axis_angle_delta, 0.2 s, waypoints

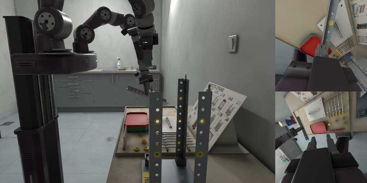R 417 -95 416, 11 47 -88, -11 -87 -48, 37. L 435 310 181, 13 -29 -95, 61 -73 31, 2. Base. Camera 371 -900 444, -1 98 -20, 100 0 -1

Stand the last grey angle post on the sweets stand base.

right position: -1.5 2.1 0.3; rotation: 0.96 0.25 -0.13 5.6
left position: -0.9 -5.2 1.6; rotation: -0.49 0.51 0.70 10.7; gripper: 0.0
base: 0.0 0.0 0.0
